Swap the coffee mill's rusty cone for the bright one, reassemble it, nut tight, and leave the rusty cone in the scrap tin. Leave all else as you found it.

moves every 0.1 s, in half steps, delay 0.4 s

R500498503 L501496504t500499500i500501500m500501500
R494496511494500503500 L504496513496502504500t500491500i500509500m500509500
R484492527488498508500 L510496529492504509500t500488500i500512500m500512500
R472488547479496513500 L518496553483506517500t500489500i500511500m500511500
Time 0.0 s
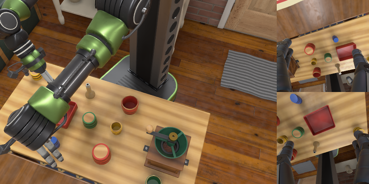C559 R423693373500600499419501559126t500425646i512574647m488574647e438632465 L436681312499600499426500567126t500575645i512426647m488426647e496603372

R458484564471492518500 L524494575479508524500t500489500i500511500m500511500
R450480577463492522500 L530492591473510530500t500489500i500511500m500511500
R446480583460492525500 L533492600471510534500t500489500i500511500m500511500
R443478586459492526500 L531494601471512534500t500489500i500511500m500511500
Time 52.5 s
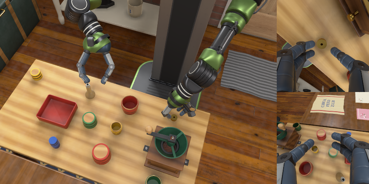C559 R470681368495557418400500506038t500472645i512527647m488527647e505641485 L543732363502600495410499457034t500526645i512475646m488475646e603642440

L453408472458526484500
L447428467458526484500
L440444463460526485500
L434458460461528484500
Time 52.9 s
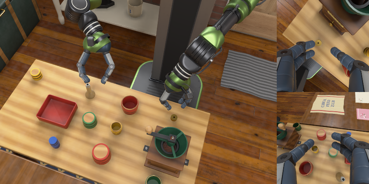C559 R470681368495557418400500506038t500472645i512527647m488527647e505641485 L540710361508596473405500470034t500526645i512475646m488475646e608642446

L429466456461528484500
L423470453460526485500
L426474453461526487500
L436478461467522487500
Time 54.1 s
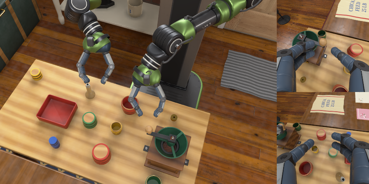C559 R470681368495557418400500506038t500472645i512527647m488527647e505641485 L514689342507564423401516504034t500527645i512475646m488475646e597642435

L501500501
L503500500
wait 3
L504514486500500503500
L504528472501500504500
L506538462
L508540461501500504500t500497500i500503500m500503500
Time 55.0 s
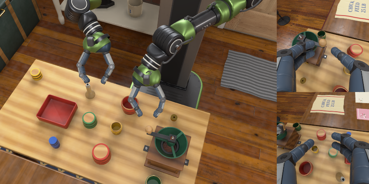C559 R470681368495557418400500506038t500472645i512527647m488527647e505641485 L514690342507564423401516504034t500527645i512475646m488475646e597642435

L506538465t500496500i500504500m500504500
L504534472i500504500
L502524482t500496500i500504500m500504500
L502512490500502500500t500496500i500504500m500504500
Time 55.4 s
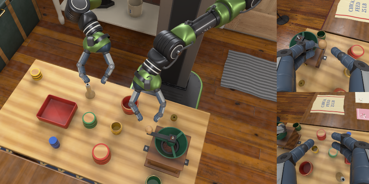C559 R470681368495557418400500506038t500472645i512527647m488527647e505641485 L514693339506564424401514504034t500527645i512475646m488475646e595642434

Lt500496500i500504500
L501500501500500500500t500496500i500504500m500504500
Lt500496500i500504500m500504500
Lt500501500i500504500
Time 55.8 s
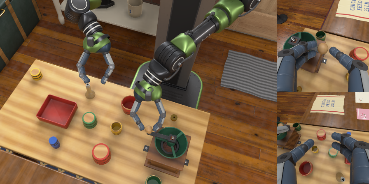C559 R470681368495557418400500506038t500472645i512527647m488527647e505641485 L515699333505564424401513504026t500522645i512479646m488479646e593641431

Lt500499500i500501500m500499500
Lt500492497i500504498m500504498
Lt500485494i500509496m500509496
Lt500482492i500513495m500513495
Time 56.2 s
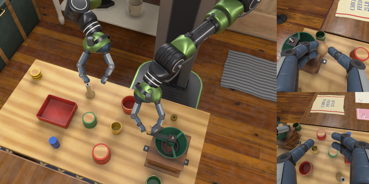C559 R470681368495557418400500506038t500472645i512527647m488527647e505641485 L514700333505565424401513505019t500519645i512483646m488483646e592641430

hold
L503488503t500485494
L503468503
L508452506
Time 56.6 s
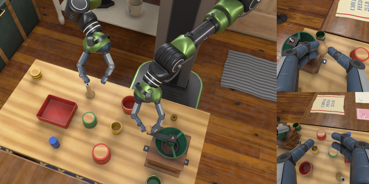C559 R470681368495557418400500506038t500472645i512527647m488527647e505641485 L515700333505564424401513505016t500517645i512484646m488484646e592641430

L519446515500504503500
R514500495500496500500 L539456535500508506500
R533504483501490501500 L565476557501514510500
R561510467503482500500 L586492576501518513500
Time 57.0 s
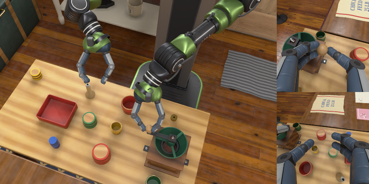C559 R470681368495557418400500506038t500472645i512527647m488527647e505641485 L515699333505565424401513505015t500516644i512484646m488484646e593641431

R586514450504474502500 L600500585499522514500
R605518438504468502500 L603510588499522514500
R616520431504466502500 L599528586499520514500
R620522430506464500500 L588552577499516511500
